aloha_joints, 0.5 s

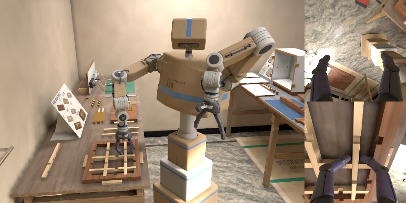R joints 81 4 -111 68 -64 0 11, 410 -107 25, -1 5 -100, -82 57 3, 24, tips 0 -20 145, 0 20 147. L joints -12 140 16 130 -53 34 -116, 285 376 309, 0 0 -100, 0 -100 0, 126, tips 0 75 146, 0 -74 147. Torso joints 577. Base. Camera 1167 1030 849, -61 -71 -35, -76 65 -1
[-0.203, 2.444, 0.280, 2.264, -0.923, 0.592, -2.019, 1.00, 0.000, 0.075, 0.146, 0.000, -0.074, 0.147, 1.415, 0.077, -1.943, 1.195, -1.112, 0.009, 0.186, 0.19, 0.000, -0.020, 0.145, 0.000, 0.020, 0.147, 0.577, 0.000, 0.000, 0.000]

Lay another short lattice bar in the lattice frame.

[-0.203, 2.445, 0.281, 2.265, -0.922, 0.593, -2.017, 1.00, 0.000, 0.075, 0.146, 0.000, -0.074, 0.147, 1.584, 0.296, -1.942, 1.616, -1.172, 0.010, 0.093, 0.25, 0.000, -0.024, 0.145, 0.000, 0.024, 0.147, 0.577, 0.000, 0.000, 0.000]
